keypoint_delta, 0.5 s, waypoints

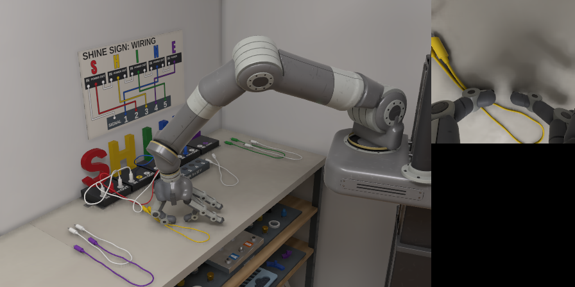R -114 797 1245, 11 98 18, 99 -12 5, 23, tips 0 -24 158, 30 125 156, 0 22 160, -30 123 158. Base. Camera 804, 0 40 92, 100 1 0

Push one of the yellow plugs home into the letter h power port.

R505500419494502498503501499t500500500i500500500m500500500r500502497 B500500500
